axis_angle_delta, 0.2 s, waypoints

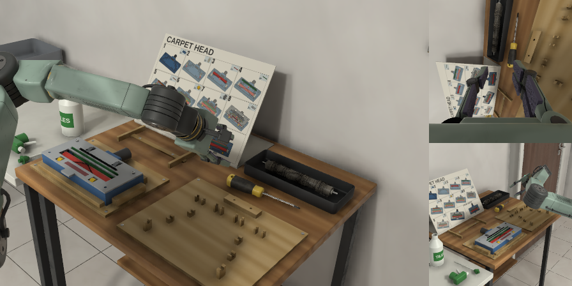R 770 -77 166, 76 1 -65, -64 -16 -75, 50. Base. Camera 20 -667 706, 68 55 -48, 65 -76 4

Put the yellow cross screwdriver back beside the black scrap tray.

done
